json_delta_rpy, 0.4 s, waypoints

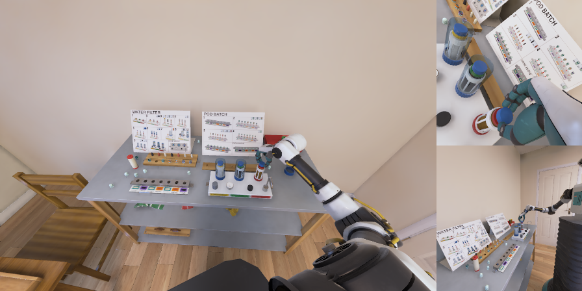R 470 -449 161, 0 0 -100, 99 15 0, 24, tips 15 26 124, 24 65 125, 6 66 125, -10 41 58, -21 40 53. Base. Head -22 40. Camera 69 -38 723, 71 -29 -64, -38 -93 0

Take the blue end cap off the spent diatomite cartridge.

{"arm": {"position": {"x": -13.6, "y": -28.9, "z": 23.1}, "rotation": {"roll": 0.2, "pitch": -0.3, "yaw": -0.2}, "grip": 0.10, "thumb": {"thumb_x": 0.7, "thumb_y": 6.6, "thumb_z": -1.4}, "index": {"index_x": -0.6, "index_y": -3.4, "index_z": -0.9}, "middle": {"middle_x": -0.1, "middle_y": -3.4, "middle_z": -1.0}, "ring": {"ring_x": -0.1, "ring_y": 0.2, "ring_z": -0.2}, "little": {"little_x": 0.3, "little_y": 0.1, "little_z": -0.2}}, "base": {"forward": -0.1, "left": -0.2, "turn_left": 0.0}, "head": {"pan": -0.1, "tilt": 0.0}}
